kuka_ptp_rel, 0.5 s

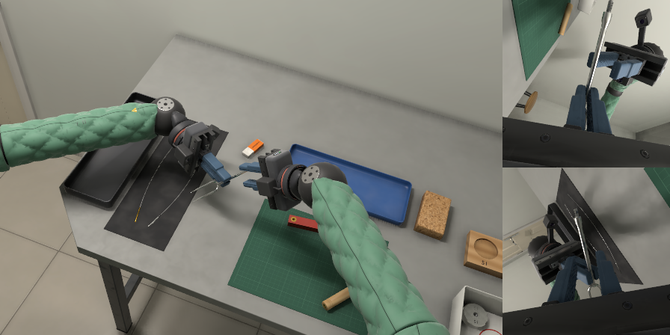R joints -35 103 22 106 146 -37 35, 740 -487 146, 44 68 -59, -48 -38 -79, 26. L joints 73 -6 -80 57 -24 69 10, 728 -438 135, -65 -76 -6, 9 -14 99, 5. Torso joints 561. Camera 55 -527 1018, 63 3 -78, 16 -98 9

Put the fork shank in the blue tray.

R: PTP_REL {A1 -6.28, A2 1.08, A3 5.07, A4 -0.17, A5 0.07, A6 1.98, A7 -0.04}
L: PTP_REL {A1 0.00, A2 0.03, A3 -0.01, A4 0.09, A5 -0.02, A6 -0.07, A7 0.01}
L: GRIP(0.0)
